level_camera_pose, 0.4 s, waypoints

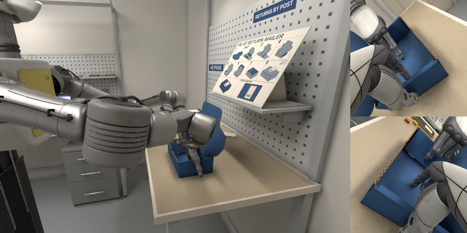R 70 407 655, 10 99 -3, -21 5 98, 67, tips 9 -6 134, 16 108 135, 7 47 80, -11 43 71. L 28 380 831, 7 99 7, -20 -6 98, 15, tips 16 -34 134, 16 -83 136, 7 -47 81, -11 -43 72. Base. Camera 425, -1 28 96, 100 2 0
R518602414510599497479505598067t500500500i500500500m500500500r500500500 L507595458507599507480494598015t500500500i500500500m500500500r500500500 B500500500

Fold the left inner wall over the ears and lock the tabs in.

R518605413511599492479510597053t500502501i502490502 L507596458508600504482498598010t500495500i501501500m500500499
